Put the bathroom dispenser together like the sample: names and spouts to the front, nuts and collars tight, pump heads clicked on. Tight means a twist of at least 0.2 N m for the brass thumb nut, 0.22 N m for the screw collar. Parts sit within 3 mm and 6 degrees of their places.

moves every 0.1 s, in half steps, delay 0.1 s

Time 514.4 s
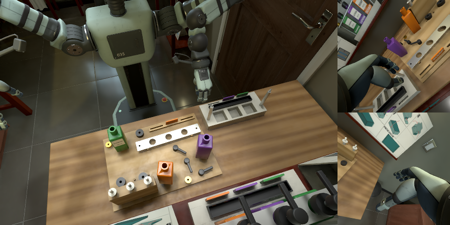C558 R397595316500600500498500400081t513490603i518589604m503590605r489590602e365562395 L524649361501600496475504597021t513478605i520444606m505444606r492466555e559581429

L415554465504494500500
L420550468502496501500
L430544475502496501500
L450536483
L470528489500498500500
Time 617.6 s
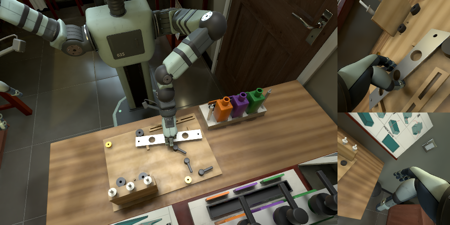C558 R397595316500600500498500400081t513490603i518589604m503590605r489590602e365562395 L497677332501600499485501599038t513485604i520435605m505434606r492466551e537592393

L501494503
L501488503
L501484503t500493499r500499499
L502480501
L501476503
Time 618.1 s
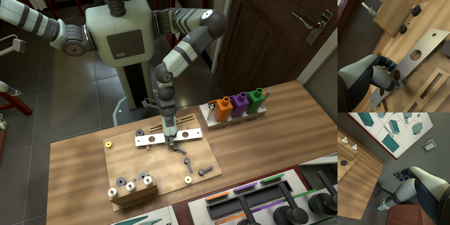C558 R397595316500600500498500400081t513490603i518589604m503590605r489590602e365562395 L497674332501600500485501599038t513486604i519435606m505435605r492466549e537590394

L499474502
L499474502i500504499r500499499
L502482501
L501490503
L501496503
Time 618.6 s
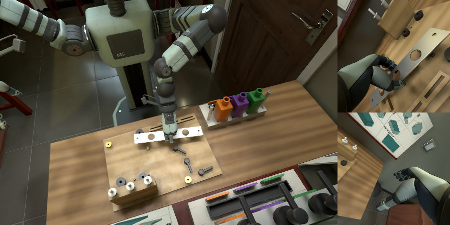C558 R397595316500600500498500400081t513490603i518589604m503590605r489590602e365562395 L497669332501600499485501599038t513486604i520435605m505435605r492464548e537587396

hold
hold
L503480502
L505460503500498500500
L507440504500496500500
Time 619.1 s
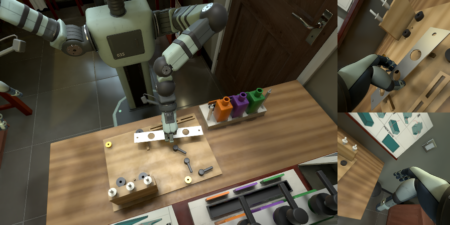C558 R397595316500600500498500400081t513490603i518589604m503590605r489590602e365562395 L497667332501600499485501599038t513486604i520435605m505435605r492464548e537586396

L508430505500496500500
L510424507500496500500
L511424505
L511422505501496498500e498472525
L513422506
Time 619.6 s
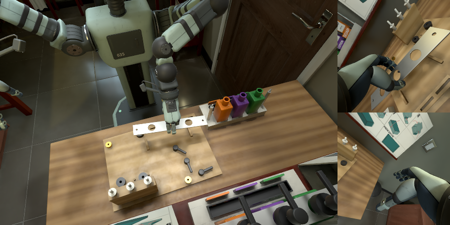C558 R397595316500600500498500400081t513490603i518589604m503590605r489590602e365562395 L499649333501600500482500598038t513486604i520435605m505435605r492464548e537577403

L526430512501496498500
L544438517498496499500
L565458525498496499500
L579476532501496498500
L587490535501496498500
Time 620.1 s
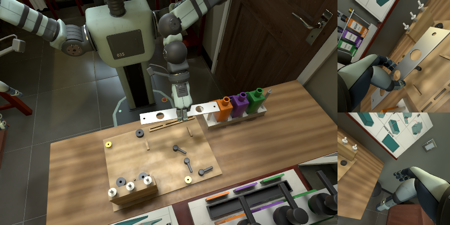C558 R397595316500600500498500400081t513490603i518589604m503590605r489590602e365562395 L512633338502600500478501598038t513486604i520435605m505435605r492464548e543572416

L587496535500496500500
L587498535500496500500e557528549
L587498535
L587498535501498498500
L587498535501496498500
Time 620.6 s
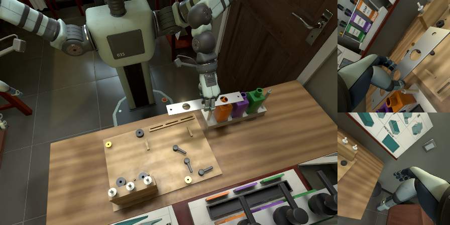C558 R397595316500600500498500400081t513490603i518589604m503590605r489590602e365562395 L535633347503600500475500597038t513486604i520435605m505435605r492464548e557578430

L584498536
L585498534501496498500
L585498534499496497500
L585498534
L582502535500496500500
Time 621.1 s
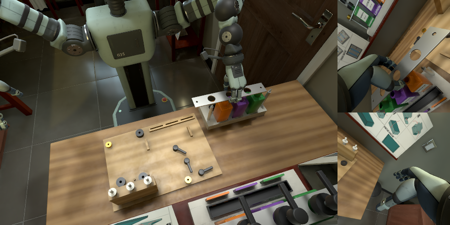C558 R397595316500600500498500400081t513490603i518589604m503590605r489590602e365562395 L556633355504600501472500596038t513486604i520435605m505435605r492464548e564584440

L573506531
L551514521
L529522514499498497500
L510518507
L501510503
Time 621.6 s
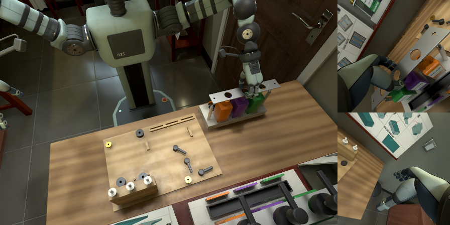C558 R398595316500600500498500400081t513490603i518589604m503590605r489590602e365562395 L570637360504600501470500595038t513486604i520435605m505435605r492464548e569593448

Lt499493499i500503500
L499500502
L499498502
hold
hold
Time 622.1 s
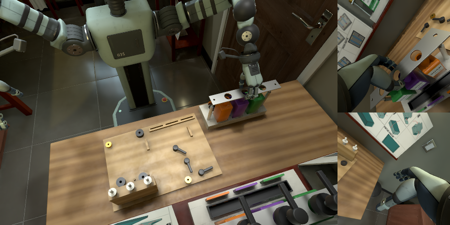C558 R397595316500600500498500400081t513490603i518589604m503590605r489590602e365562395 L570638360504600501470501595038t512486604i520435605m505434605r492464548e569593448

hold
L496496502
hold
hold
hold
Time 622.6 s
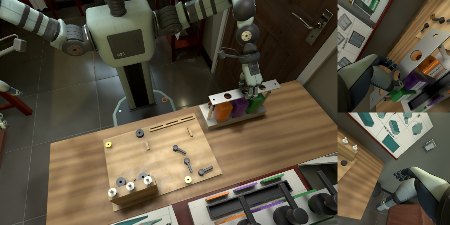C558 R397595316500600500498500400081t513490603i518589604m503590605r489590602e365562395 L570638360504600501470501595038t512486604i520435605m505434605r492464548e569593448

L498504503499500502500
L498510503499498502500
L498510503
Lt501493499
hold
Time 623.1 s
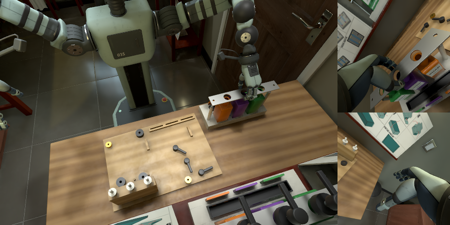C558 R398595316500600500498500400081t513490603i518589604m503590605r489590602e365562395 L570640361503600500469501595038t512486604i520435605m505434605r492464548e570594449

hold
hold
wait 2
L499504502502500501500
L499510502
L501512503
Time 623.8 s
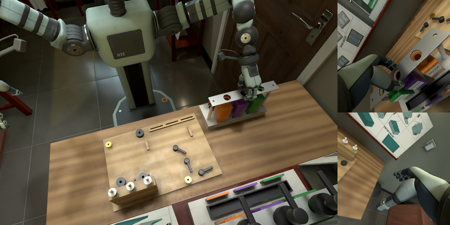C558 R397595316500600500498500400081t513490603i518589604m503590605r489590602e365562395 L570641361503600501469500595038t512486604i520435605m505434605r492464548e570594448

L499510502
L499510502
L499508502e504510498
L499504502e504510498
hold
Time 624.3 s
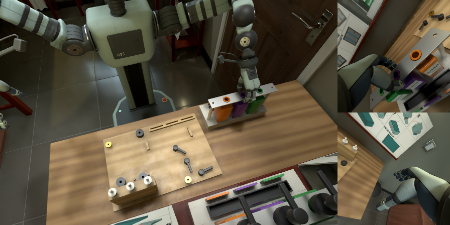C558 R397595316500600500498500400081t513490603i518589604m503590605r489590602e365562395 L570644361503600501470500595038t512486604i520435605m505434605r492464548e571596448

hold
hold
L499506502
L499516502497500501500
L498522503
L498520503t501495500i500503500m500503499
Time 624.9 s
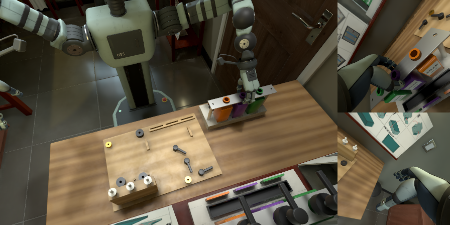C558 R397595316500600500498500400081t513490603i518589604m503590605r489590602e365562395 L570647361503600500470501595038t512486604i520435605m505434605r492464548e571598449

L499514502t500498500i500501500m500501500
L497506501t500501500i500499500m500499500
hold
L499504502i500498500m500498501
L499504502t500501500
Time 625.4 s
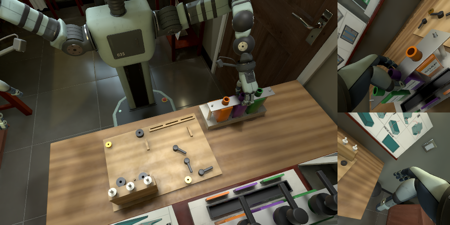C558 R397595317500600500498500400081t513490603i518589604m503590605r489590602e365562395 L570648360503600499469501595041t513488605i520434605m505434605r492464548e572599449

Lt500503500i500497500m500496501
Lt500506500i500496500m500493501r500501502
Lt500505500m501491501r500501504
Lt500503500m501491501r500501505
Lm501498500r500501505
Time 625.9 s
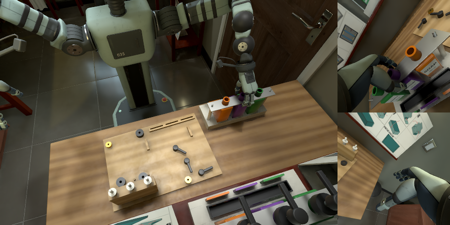C558 R397595316500600500498500400081t513490603i518589604m503590605r489590602e365562395 L570649360503600500469501595052t512493605i520430605m505426606r492466552e572599449

Lm500502500
Lm500503500
Lt500499500r500500501
hold
hold
E500488
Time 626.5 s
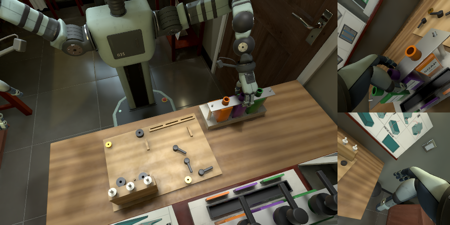C558 R397595316500600500498500400081t513490603i518589604m503590605r489590602e365562395 L570649360503600500469501595051t512493605i520429605m505428606r492466555e572599449

E500463
E500434
E500419
E500426
E500451
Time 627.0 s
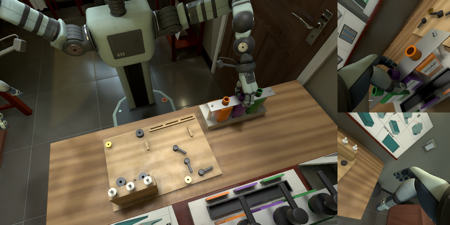C558 R397595316500600500498500400081t513490603i518589604m503590605r489590602e365562395 L570649360503600500469501595051t512492605i520429605m505428606r492466555e572599449

hold
hold
hold
hold
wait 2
L496480499
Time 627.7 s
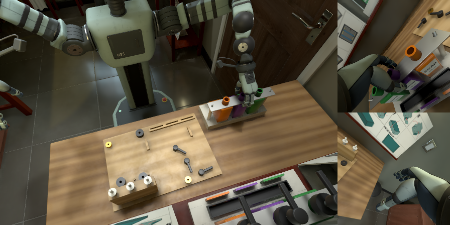C558 R397595316500600500498500400081t513490603i518589604m503590605r489590602e365562395 L570649360503600500469501595051t512492605i520429605m505428606r492466555e572599449

L493462493t500499500i500502500m500502500
L478446476t500495500i500504500m500505500
L462446456i500504500m500505500
L447458435t500497500i500501500m500502499
L437472421t500493500i499504500m500504499r500500498
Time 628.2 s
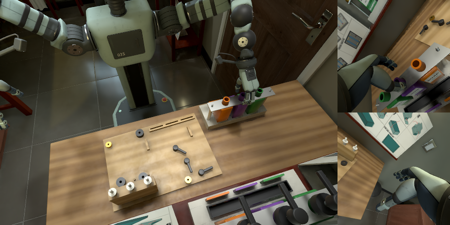C558 R398595317500600500498500400081t513490603i518589604m503590605r489590602e365562395 L565638354503600500469501595043t512489605i520433605m505433606r492466555e566588440

L432482417t500501500i500501500m500501500r500500501
L430486416499502502500t500497500i500503500m500503500r500500499
L432494417t500502500i500499500m500499500r500500501
L433502416e445492412
L434518419m500499500e445504412
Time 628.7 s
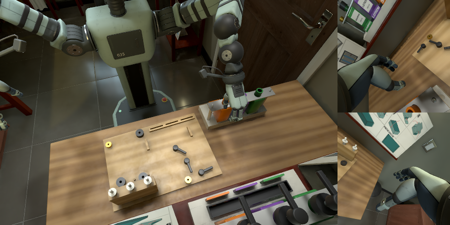C558 R397595316500600500498500400081t513490603i518589604m503590605r489590602e365562395 L547635332502600500470500595039t512486605i520435605m505435605r492466555e553580418

L436536422e448514416
L442550428e450524422
L445560431
L447564435
L447566435499500502500
